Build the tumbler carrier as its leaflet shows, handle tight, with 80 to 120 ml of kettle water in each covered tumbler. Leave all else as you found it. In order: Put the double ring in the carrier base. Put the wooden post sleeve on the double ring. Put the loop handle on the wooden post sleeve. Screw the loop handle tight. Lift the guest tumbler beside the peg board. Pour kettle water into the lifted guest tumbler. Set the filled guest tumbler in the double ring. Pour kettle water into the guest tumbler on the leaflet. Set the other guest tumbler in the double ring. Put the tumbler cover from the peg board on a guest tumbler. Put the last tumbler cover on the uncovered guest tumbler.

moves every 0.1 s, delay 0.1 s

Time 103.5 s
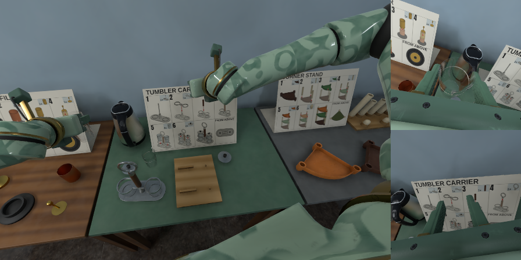C549 R503584371472556578594500534040e587525326 L410593337478558579596499528057e377547241

B510553495
B510557495
B510560495
B511562494
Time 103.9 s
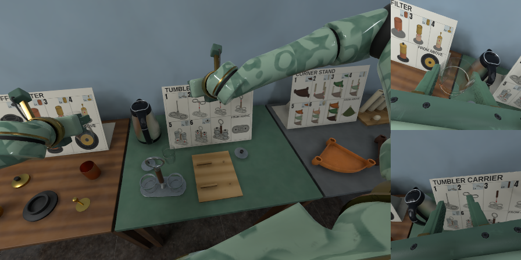C549 R503584371472556578594500534040e585525325 L410593337478558579596499528057e374547241

B512563494
B512565494
B512567493
B512568493
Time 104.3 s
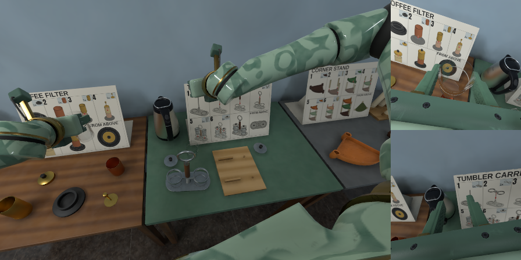C549 R503584371472556578594500534040e588525326 L410593337478558579596499528057e378547241

B512568494
B512568494
B512568493
B512566494
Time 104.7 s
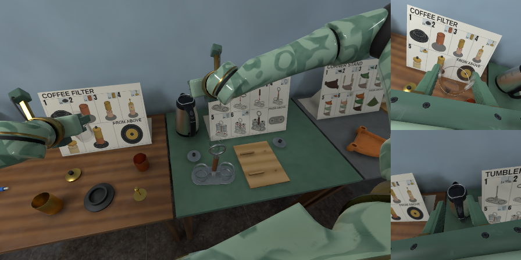C549 R503584372472556578594500533040e588525326 L410593337478557579596499528057e378547241

B512565494
B511564494
B511562494
B511559494
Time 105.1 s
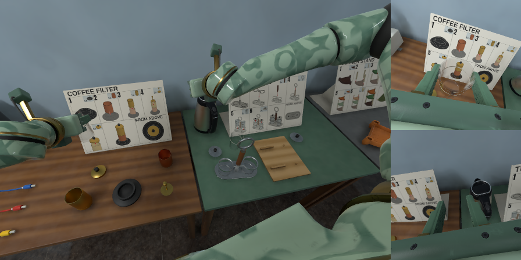C549 R503584371472556578594500533040e588525326 L410593337478558579596499528057e378547241

B510557495
B509553495
B509549495
B508546496
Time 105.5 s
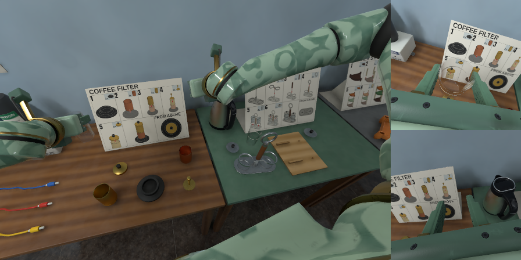C549 R503584372472556578594500533040e588525326 L410593337478557579596499528057e377547241

B507542496
B507537496
B506533497
B505528498
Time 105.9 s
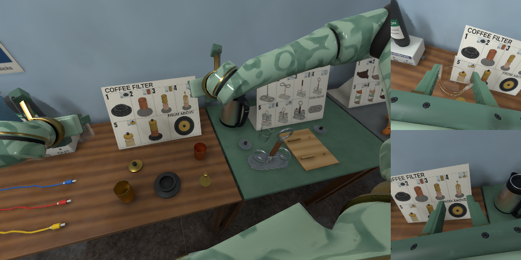C549 R503584372472556578594500533040e587525326 L410593337478557579596499528057e377547241

B504523498
B503518498
B502512499
B501507500
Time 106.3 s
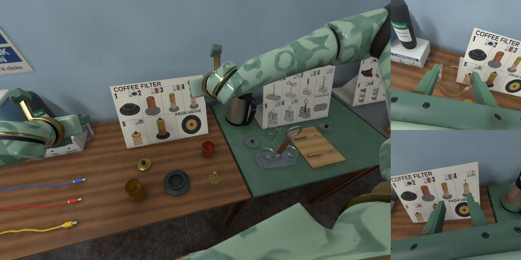C549 R503584372472556578594500533040e586525325 L410593337478557579596499528057e375547241

hold
hold
hold
R508506502500504500493
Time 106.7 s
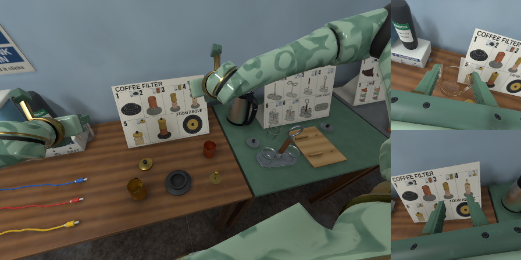C549 R503584372472556578594500533040e585525325 L410593337478557579596499528057e374547241

R516513506500509500500
R527522510501514500500
R536530513501519500500
R541535515501522500500e500528503
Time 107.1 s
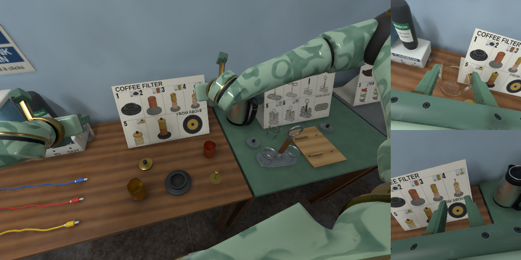C549 R512591375485555582598500518033e585528326 L410593337478557579596499528057e374547241

R543536514501523500500e500530502
R544536514501524500500
R544536514502524500500
R543536513501523500500
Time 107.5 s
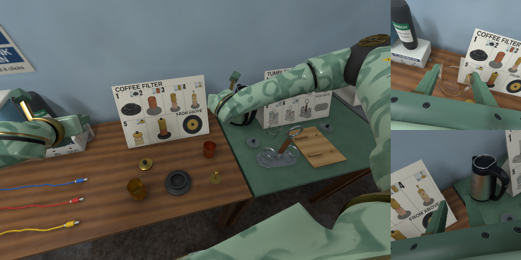C549 R531607382514554583599500483033e585540327 L410593337478557579596499528057e374547241

R543536513501523500500
R544536513501524500500
R543536512501524499500e484520503
R540534511501522499500
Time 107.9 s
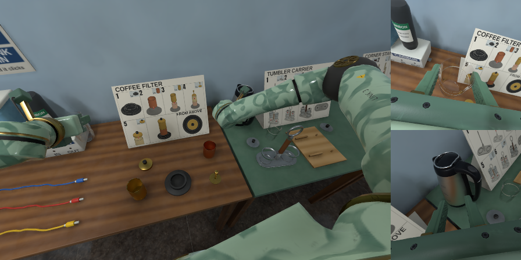C549 R550623387542553574587500450033e582550327 L410593337478558579596499528057e374547241

R536531510501520500500
R528524507500516501500
R518515504500511500500
R508507501
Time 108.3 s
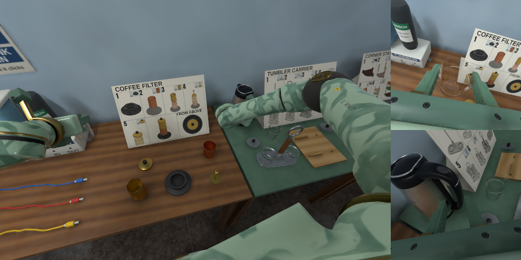C549 R564635391561552560570500429033e575558327 L410593337478558579596499528057e374547241

R502502500
hold
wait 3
R500499499
hold
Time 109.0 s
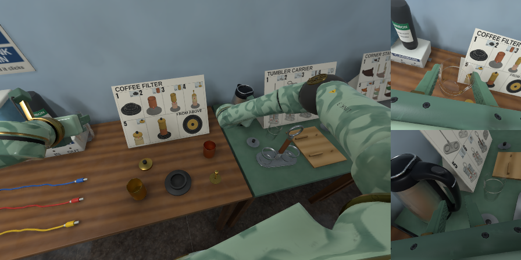C549 R565636392563551559569500427033e574559327 L410593337478557579596499528057e374547241

hold
R500499500
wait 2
R504505503500501500500
R508511507
R512515510500503501500
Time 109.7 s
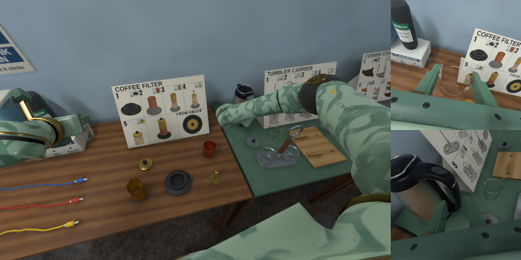C549 R566637392563551558568500427033e574560327 L410593337478557579596499528057e374547241

R516516512501506501500
R515513512501507500500
R513511511500507500500
R511508509500507501500
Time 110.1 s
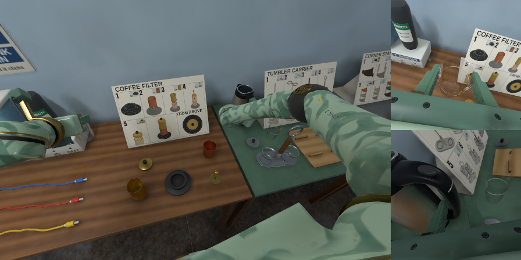C549 R572644397567551554562500422033e568566326 L410593337478558579596499528057e374547241

R509506507500506501500
R505503504
hold
hold
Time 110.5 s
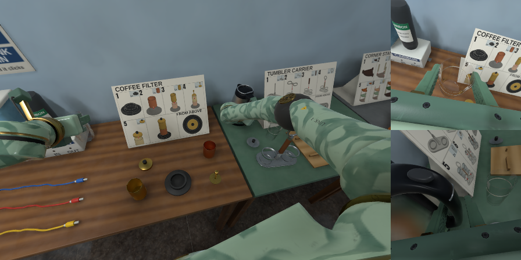C549 R576647400571552548556500417033e562571325 L410593337478558579596499528057e374547241

R500499499500500500467
hold
hold
hold
R499500500
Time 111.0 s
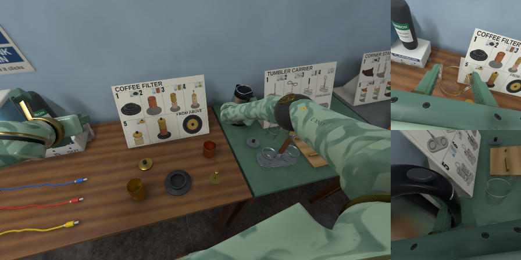C549 R576647400571552547555500417018e562571325 L410593337478557579596499528057e374547241

hold
hold
hold
R499493500
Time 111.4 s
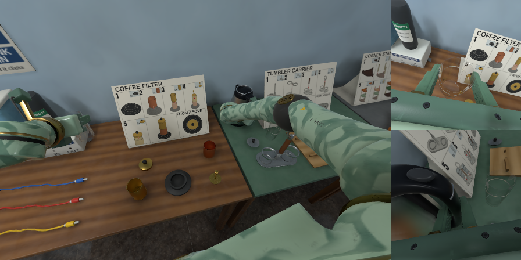C549 R576647400572552547555499417018e562571325 L410593337478557579596499528057e374547241

R499486500
R500475501
R500467500e519474507
R497460499504498501500
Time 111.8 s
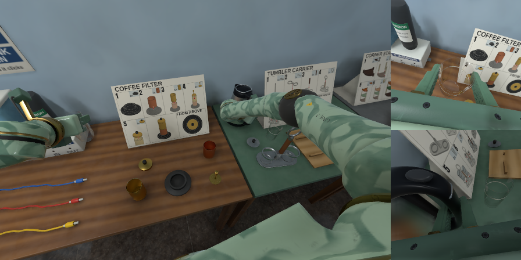C549 R576644399572553546556497417018e565567326 L410593337478558579596499528057e374547240

R494453497505495501500
R487450494505491502500
R483449491504488502500
R481449489504486502500
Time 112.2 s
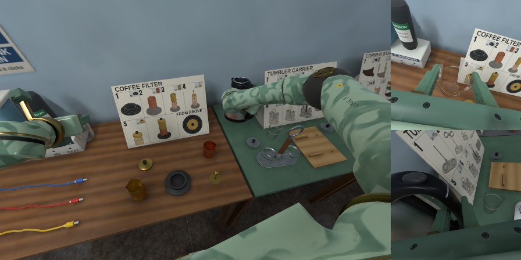C549 R573626398568552552563497422021e577554327 L410593337478558579596499528057e374547240

R481448488504486502500e531471491
R481449488504486503500e528473490
R482451488503485503500e525477489
R483457489503487503500
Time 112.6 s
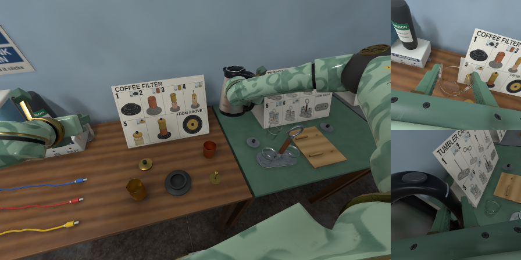C549 R565606393554552566578497438021e589542324 L410593337478558579596499528057e374547240

R485463491504489503500
R488472494504492503500
R492480496503495503500
R495487498503497503500
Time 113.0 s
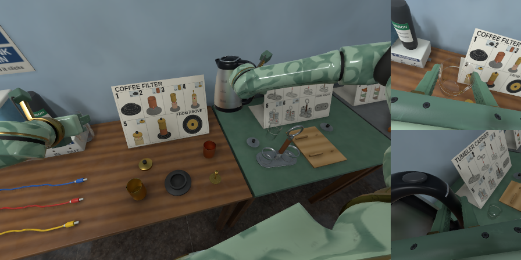C549 R559593389542552574588497452021e597536321 L410593337478558579596499528057e374547241

hold
hold
R499495498503500504500
R499495498503500505500
